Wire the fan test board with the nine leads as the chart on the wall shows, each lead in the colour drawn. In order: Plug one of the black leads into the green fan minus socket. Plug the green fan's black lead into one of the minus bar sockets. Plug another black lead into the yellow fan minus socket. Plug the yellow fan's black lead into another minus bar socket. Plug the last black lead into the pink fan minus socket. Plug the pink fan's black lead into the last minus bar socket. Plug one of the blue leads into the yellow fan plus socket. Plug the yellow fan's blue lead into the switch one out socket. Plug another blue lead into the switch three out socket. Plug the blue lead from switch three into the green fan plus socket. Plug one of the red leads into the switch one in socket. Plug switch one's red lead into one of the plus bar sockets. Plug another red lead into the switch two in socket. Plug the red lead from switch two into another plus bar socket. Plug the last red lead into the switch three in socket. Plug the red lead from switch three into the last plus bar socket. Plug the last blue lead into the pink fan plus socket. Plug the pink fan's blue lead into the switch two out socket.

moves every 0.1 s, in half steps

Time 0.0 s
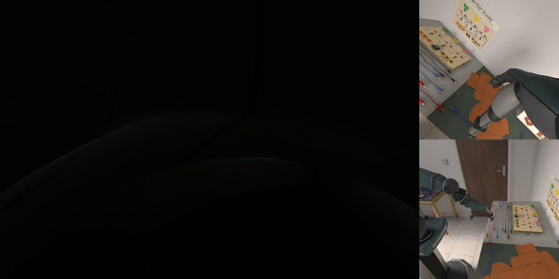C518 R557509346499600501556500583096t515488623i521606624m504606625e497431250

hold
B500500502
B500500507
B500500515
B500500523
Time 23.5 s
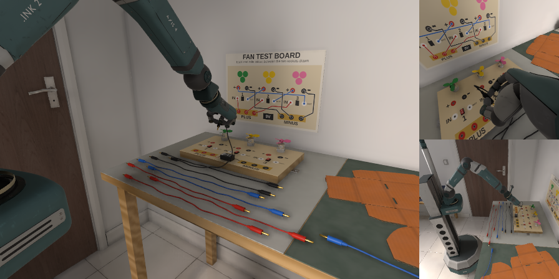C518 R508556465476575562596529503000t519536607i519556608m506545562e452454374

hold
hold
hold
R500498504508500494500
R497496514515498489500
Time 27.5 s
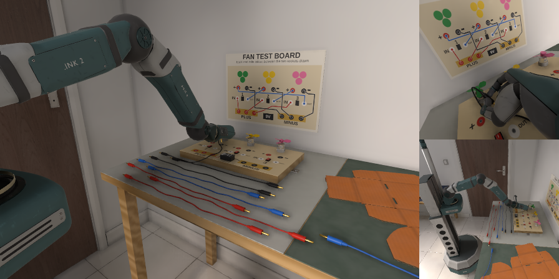C518 R511576498485550585599500517000t518536606i519556608m506545562e459489395

hold
R498508500
R496514500
R498514502
R500508502
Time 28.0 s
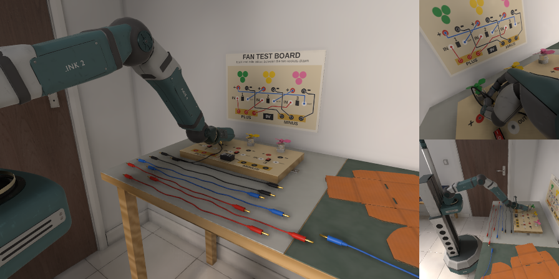C518 R510579498485550585599500517000t518536606i519556608m506545562e459491396

R500504500
R500504500
R500504500
hold
hold
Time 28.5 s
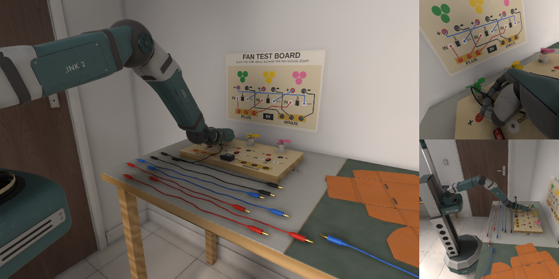C518 R510580498485550585599500517000t518536606i519556608m506545562e459491396

R500500496500500498500
R500500492
R502500490500500498500i502492494
R502500490500500498500t501507497i502491493
R500502490500500498500t501509496i502490492
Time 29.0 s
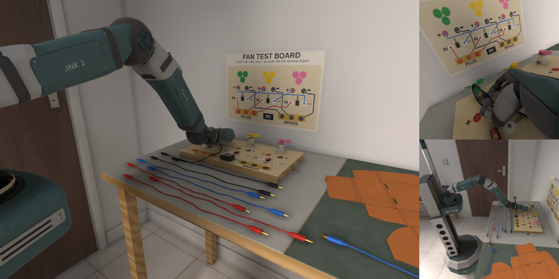C518 R511579497486550586598498517000t518535606i519556608m506545562e460491396

R500502490500500498500t501511495i503489492
R500504490500500498500t501512494i503487491
R502504492500500498500t501514493i503486490
R502502490500500498500
R500502492498500496500
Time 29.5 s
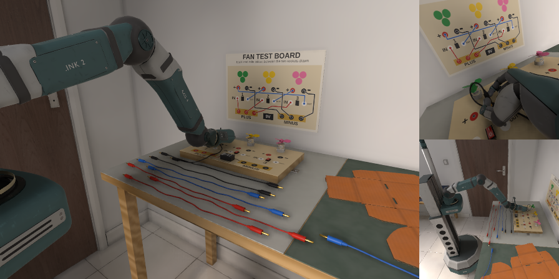C518 R511580495487550586598496517000t519535607i519556608m506545562e460490395

R500502494492496492500
R500506498484492489500
R500508500483492487500
R500506502486492489500
R500504500492496494500
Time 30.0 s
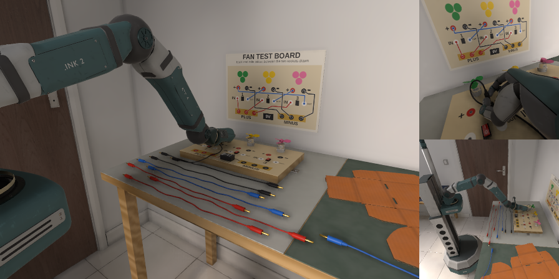C518 R511581495488560579596489524001t520535607i519556608m506545562e460489395

hold
hold
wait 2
R500506498498498498500t500517490i503484489m500500501
R500508498496498496500t501523485i504479484
R500510498494496496500t501523484i505479483
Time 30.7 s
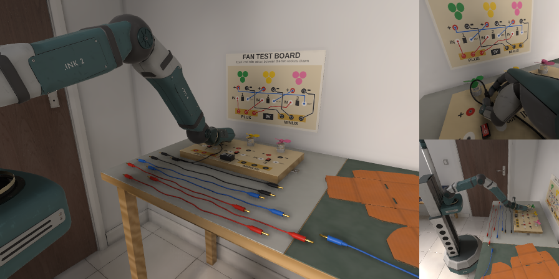C518 R511581495488561578596487525001t520535607i519556607m506545563e460489395

R498510500494496494500t501524484i505478483
R498510498492496494500
R498512498492496494500
R498516498490494492500
R498518498490494492500
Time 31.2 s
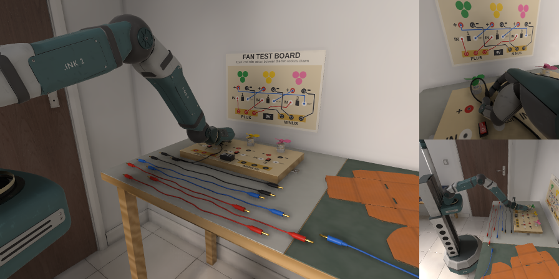C518 R511582494489566574594482530000t521536607i519556607m506545563e460489395

R498520500492496494500
R498522500494498498500
R498524498
R498526498
hold
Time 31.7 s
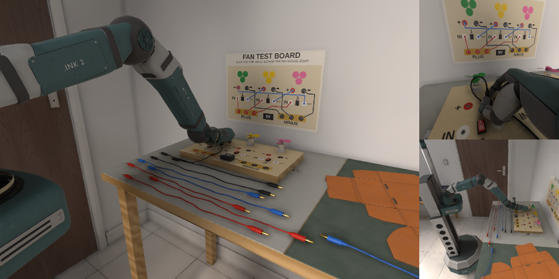C518 R511583494490568572593480532000t522536607i519556607m506545563e460490395

Rt499523483i505478485
hold
hold
R498510500498500500500t499513493i503488493
R498498500500500500500t499500500i500499500
R498498500t500497500i500502500
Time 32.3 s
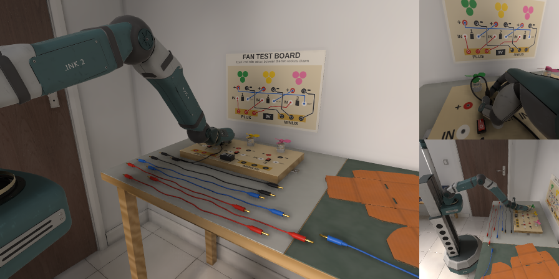C518 R511583494490569572593480532000t522536607i518557608m506545563e460490395

Rt500495500i500504500
R500498498t499492500i499508499m500499503
R502494492t497494500i499508499m500498506
R505482482500502500500t495496500i499505500m500498508
R505468470t494497501i500501501m500499507
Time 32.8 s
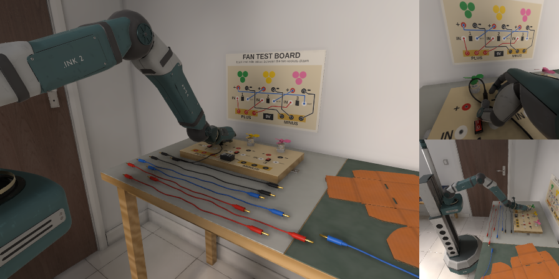C518 R511580492490569572593480531010t519529606i517566607m506543570e460487394

R502446464498502498500m500500505
R496430460t499500500
R481418467492496498500
R465414476486492495500m500500501
R451430482478486493500
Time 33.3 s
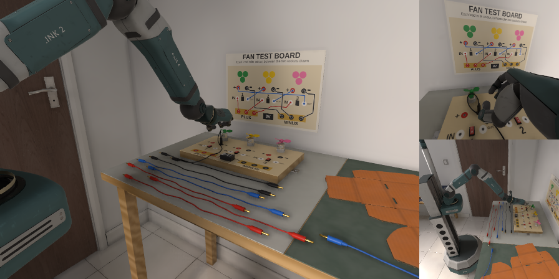C518 R508563484491573568592480534010t517529606i518565608m506543574e455468386

R443454481474480491500
R441478483472478489500
R443494485472478489500
R445504486472476489500
R445506486472476489500
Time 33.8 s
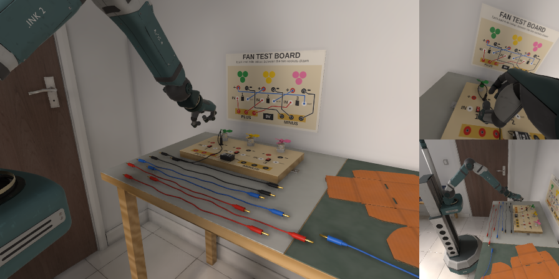C518 R494558478488587547582482555010t517529606i518565608m506543574e448457380

R445506486472476491500
R445506486474474491500
R447506486474474491500
R447508486476474491500
R447512486476474491500
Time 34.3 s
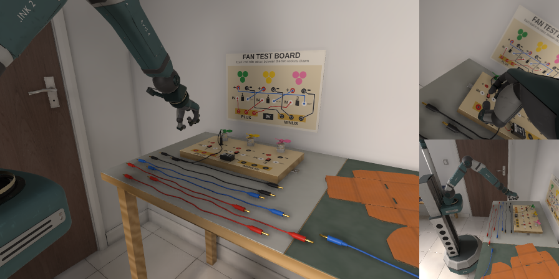C518 R479561472489597521563491577010t517529606i518565608m506543574e442453379

R449524486476472491500
R452546488478474491500
R460568490484478493500
R474578493490486498500
R488574497
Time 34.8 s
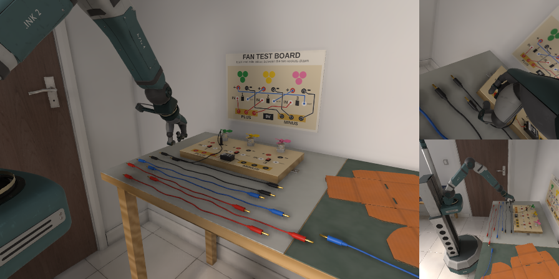C518 R469576469492600504548500588010t517529606i518565608m506543574e440457384

R496556500498498500500
R498538500
R498518500
R500508500
hold
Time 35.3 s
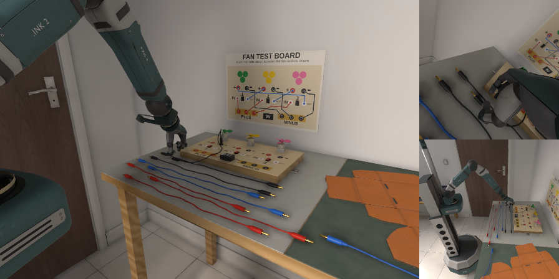C518 R469583469493600504547500588010t517529606i518565608m506543574e442463388

hold
hold
R496494496500504504500t499490501i498512500
R492488492498506506500t497483509i497521512
R490484490496508508500t498479516i498522517
R490484490496510510500t501482516
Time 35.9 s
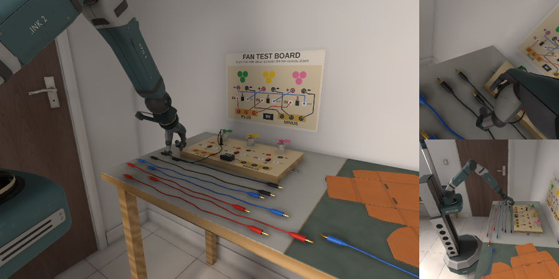C518 R468581468490599503550502587029t516517612i515580616m506543574e441461387

R488484489496512510500t501489509i501506506
R488482489496510510500i500502502
R488482489496510510500t499498500
R490482490496510510500t500498500i500501500
R492486492496508508500t499499500
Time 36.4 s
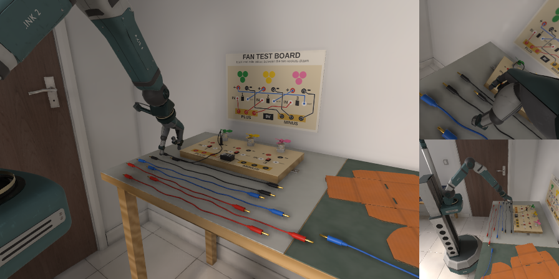C518 R464576465480598501558511581050t516502624i515591626m506543574e439457384

R494490494496506506500
hold
hold
hold
R500512500
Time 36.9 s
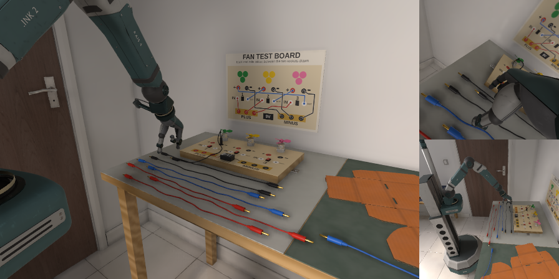C518 R463575464478598499560514579051t515502624i515592625m506543574e439456383

R500524498
R500530500
R500532500
R500532500
R498530498
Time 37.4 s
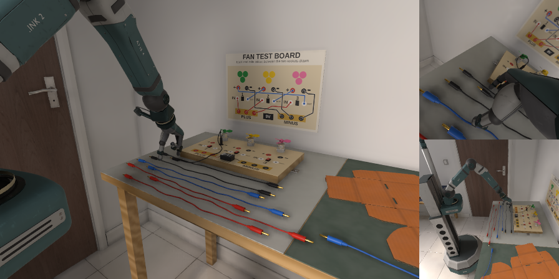C518 R463582464478597499560514579051t515502624i515592625m506543574e440460386

R492520490
R487508481
R487500481500498500500
R487498483
R492492490
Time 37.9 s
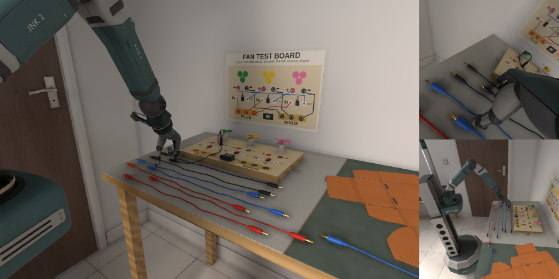C518 R461585460478598499559514580051t515502624i515592625m506543574e440460386

R496484494
R500474500
R500464502
R500462500
R500464500
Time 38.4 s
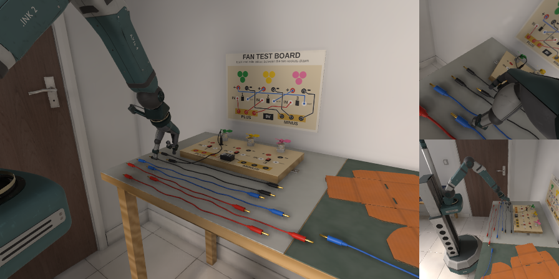C518 R460578460478598499559514580051t515502624i515592625m506543574e438455382

R500480500500500500500
R500492500
hold
hold
R504504504504500498500t500502499i500496497
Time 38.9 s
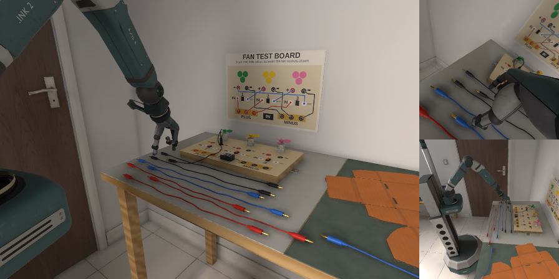C518 R460575460478598499559514580051t515502624i515592625m506543574e438454381

R510508506506502498500t501508494i500488485
R512510509508502498500t501512485i501487482
R512510509508502496500t500511484i501490486
R512510509508502496500t500509488i501491495
R512510509506502498500t501511494i501490499
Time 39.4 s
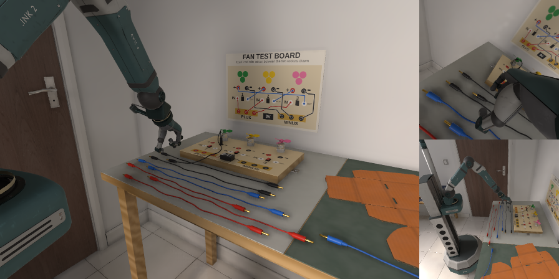C518 R463577462480598506560507579028t516516609i516575608m506543574e439456382

R512510509506502498500
R512508509508502496500t501510499i501495500
R512508507508502496500t499500499i500498499
R510510506506502496500t500505498i502491496m500500498
R506514504504500498500t500499500i500498500m500501500
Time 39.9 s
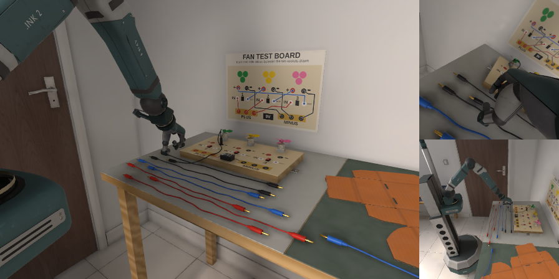C518 R466580464482598512562501579013t517526606i518565607m506543574e441458384

R504514502t501502500m500500501
R502512502502500500500i499500501m500500501
R500512500t501509497i502491496m500500498
R500508500t500502499i500498499m500500499
R500504500500500500500t500500501i499503501m500500501
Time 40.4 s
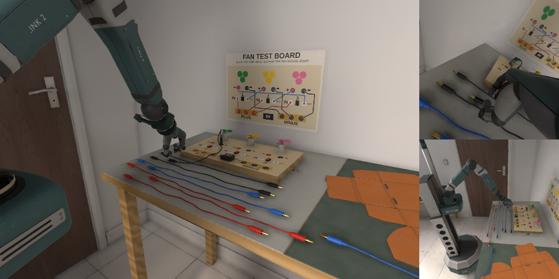C518 R466583465483598513562500579004t518532604i519559605m506543573e441460386

hold
Ri499504502
hold
hold
R500502500504498496500t500502499i500498499
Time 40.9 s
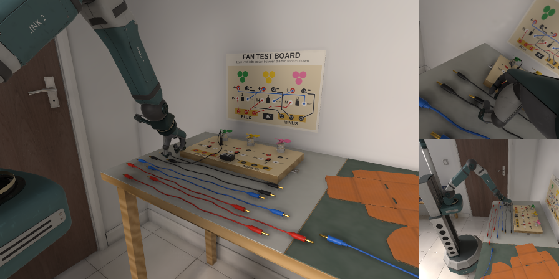C518 R466583465483598514562500579010t517529606i517565608m506543574e441460386

R500508502506494492500t500506498i501494497m500500497
R498514504509490488500t500503499i500497499m500500499
R496516506513488485500t501507498i501493498m500500497
R496514506513490487500t500500501i500500501m500500501
R498512504508492490500t500497502i500502502m500500502
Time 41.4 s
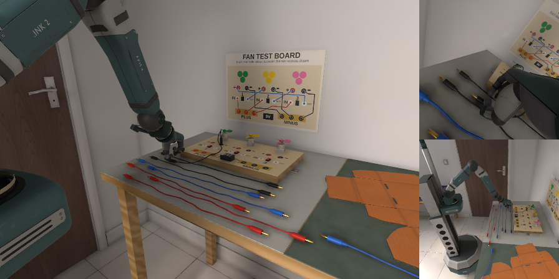C518 R466586467492597522554486583001t518535605i518559606m507543572e442463388

R500516502506496492500i499504502
R500518500508498494500t500497501
R500516500
R500514498
R498510498496500502500
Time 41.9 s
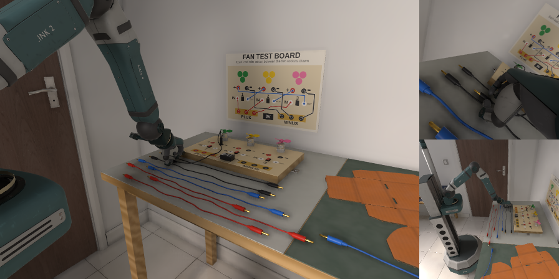C518 R466590466495597525552481583006t518532606i518563608m507543574e443467391

R498504496494502504500
R496504496490502508500
R496504494486504509500
R496504496481504511500
R498504496481504511500t500497502
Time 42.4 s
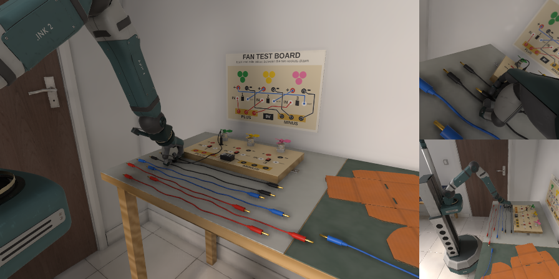C518 R465591465488598513555495583005t518533605i518563608m507543574e442466390

R500504498488504507500
hold
Rt499497502
hold
Rt500502501i501495500
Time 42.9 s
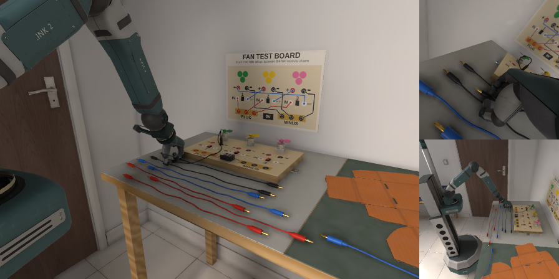C518 R465591465486598510557500582005t518532606i518563608m507543574e442465390

Rt500503500
Rt500503500i501495500
Rt499503500i500495500
Ri500495500
Rt500499500i500499499
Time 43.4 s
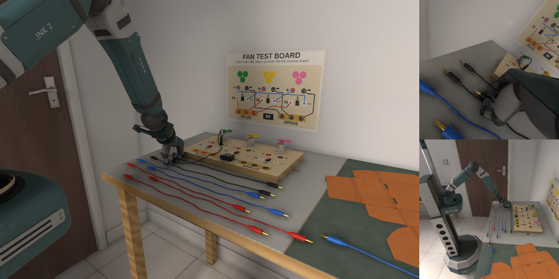C518 R465591465486598510557500582000t518535606i518556609m507543574e442465390

Rt500505497i501494496m500500498
Rt501511494i502489493m500500497
Rt501514493i503486492m500500497
R500496500m500500497
R500490500t501514493m500500497
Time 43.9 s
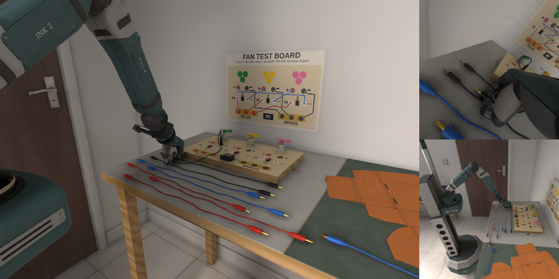C518 R465591465486598510557500582000t518536606i519555608m507543571e442465390

R500478502m500500497
R500468502m500500497
R500460500
R498458500i503486491m500500497
R500472500
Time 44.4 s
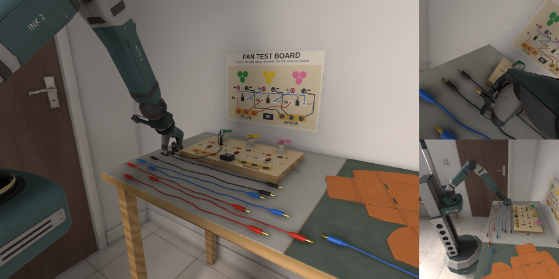C518 R465582465486598510556499583000t518536606i519555608m507544566e441460386

R500490500m500500497
R500500500
hold
Rm500501498
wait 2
R506480498500498498500
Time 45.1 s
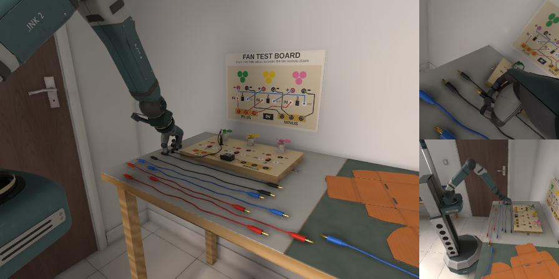C518 R465581465486598510556500583000t518536606i519555608m507544563e440459385

R514456495500496494500
R522426491500492490500
R531408487501490486500
R539398486501486480500
R545402482501482474500
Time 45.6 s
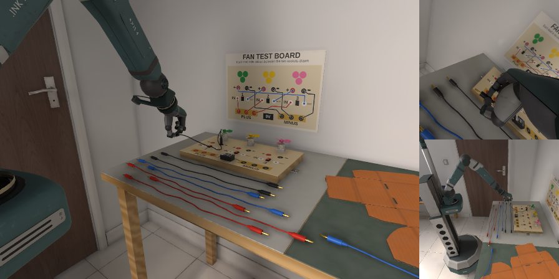C518 R471565463494599510551494586000t518536606i519555608m507544563e438449374

R549410480499480472500
R551418480499480470500
R551426480497480468500
R551430480497480466500
R551436480497480466500
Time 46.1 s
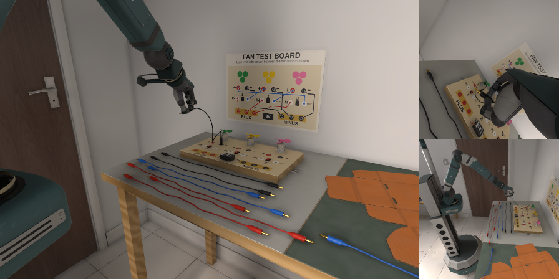C518 R485541457522597511529483594000t518536606i519555608m507544563e436441362

R553442478496482466500
R555456478496484466500
R559474477496484466500
R563498475494486464500
R569518473492488464500
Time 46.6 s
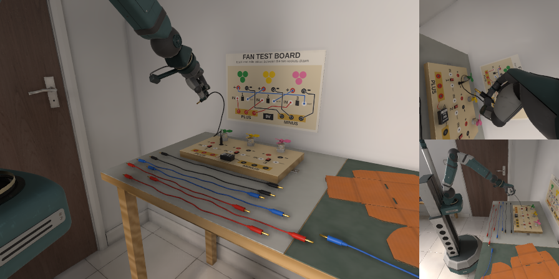C518 R501531452549586512509481598000t518536606i519555608m507544563e437438356

R571538473492490464500
R573552471492490464500
R575560469490492464500
R573562469488492463500
R573564469488492463500
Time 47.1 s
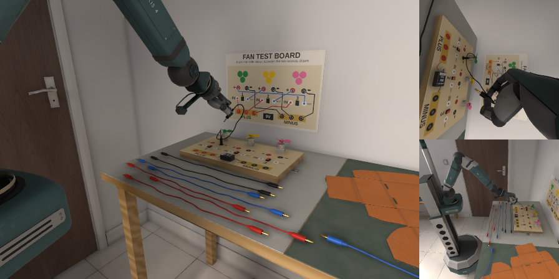C518 R518542445571569511496488599000t518536606i519555608m507544563e447445363

R569568471488494465500
R555578478489496471500
R539590484493498480500
R520592491496500490500
R506588498
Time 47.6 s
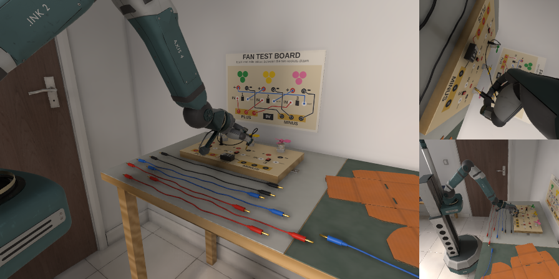C518 R533564439586550508490500600000t518536606i519555608m507544563e461460373

R497564514500498500500
R495538530500496500500
R495516534500494500500
R495506530
R495500520
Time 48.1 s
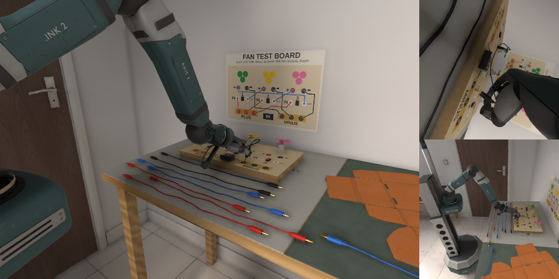C518 R533574446586550511488500599000t518536606i519555608m507544563e464468379

R496500510500498500500
R498500504
hold
hold
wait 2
R500504502
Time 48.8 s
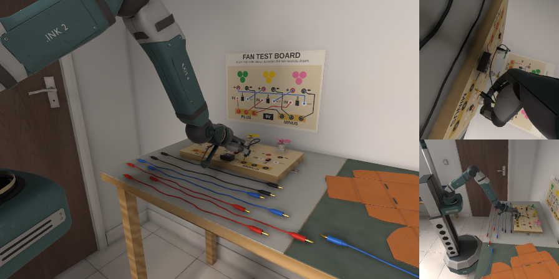C518 R532574447586550512487500599000t518536606i519555608m507544563e464468379

R502510502
R502510502
R500508500
R498506500
R500506500
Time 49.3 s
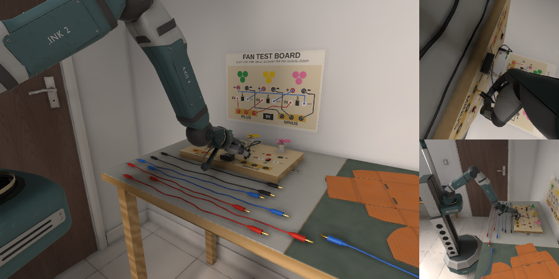C518 R532576447586550512487500599000t518536606i519555608m507544563e464470380

R500504500
hold
hold
hold
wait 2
R498502500
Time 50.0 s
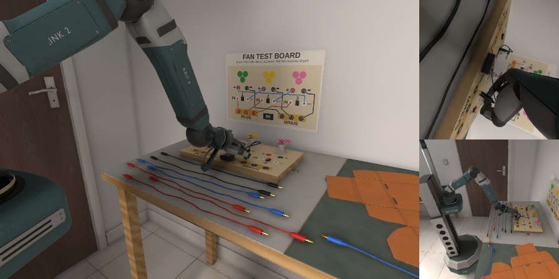C518 R532577447586550512487500599000t518536606i519555608m507544563e465470380

R494502500
R492500500
R492502500
R492502500500500500500
R490504500
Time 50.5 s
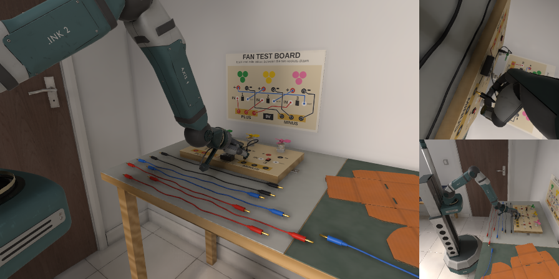C518 R531576447586550512486499599000t517536606i519555608m507544563e464470380

R490504498500500500500
R492504498
R494504498500500500500
R494504500500500502500
R496506500500502506500
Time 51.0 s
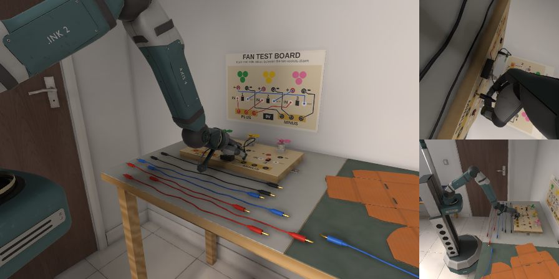C518 R529577447586550513486499599000t517536606i519555609m507544563e464469380

R500508498499504512500
R502510498499506512500
R502510498499504512500
hold
Rt504514492m500501500
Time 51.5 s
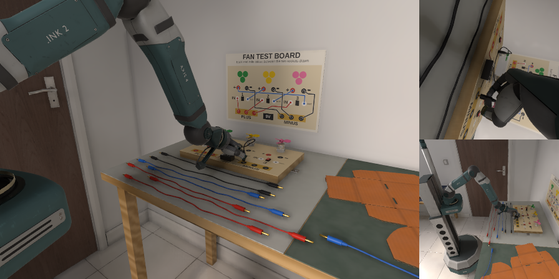C518 R529578447582557510489498599000t516536606i519555609m507544563e463469380

hold
hold
hold
hold
R500508498500502504500t505520487i505481485
R500514498502504508500t505523484i505478482
